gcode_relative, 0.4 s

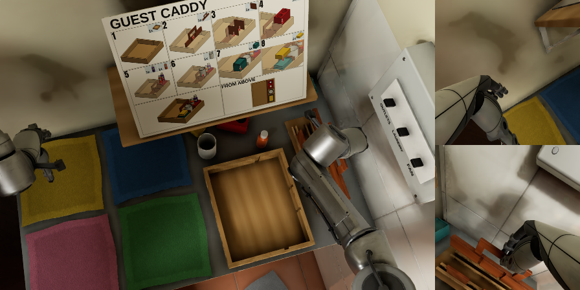R 472 -796 1046, 10 0 -99, -2 -100 0, 1, tips 17 42 134, 24 60 135, 7 59 135, -11 59 131. L 674 -53 1100, 0 0 -100, -100 0 0, 104, tips 9 10 133, 25 -112 135, 6 -113 135, -11 -113 131. Base. Camera 229 -355 2083, 32 -12 -94, -32 -95 1

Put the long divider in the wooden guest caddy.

T1 G91 G1 X-12.2 Y36.3 Z16.3 A-0.1 B0.1 C13.4 S0.0
T2 G91 G1 X-0.4 Y0.2 Z0.2
